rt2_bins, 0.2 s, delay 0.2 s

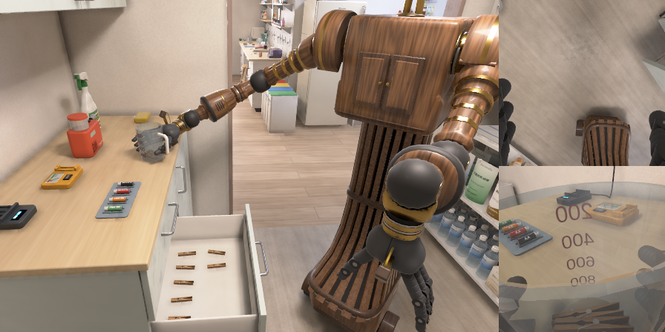R 570 -693 423, 97 3 -25, 2 -100 -2, 106, tips 0 -63 145, 23 61 147, 0 60 146, -23 60 147. L 698 236 451, 0 1 -100, 1 -100 -1, 126, tips 0 76 145, 23 -74 147, 0 -74 147, -23 -74 147. Camera 1178 305 922, -69 -56 -46, -64 77 2

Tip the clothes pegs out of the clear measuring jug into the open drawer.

0 126 125 130 128 128 128 40 128 128 128 128 128 128 128 128 128 128 128 128 128 128 128 128 128 128 0 128 128 128 128 128 128 128 128 128 128 128 128
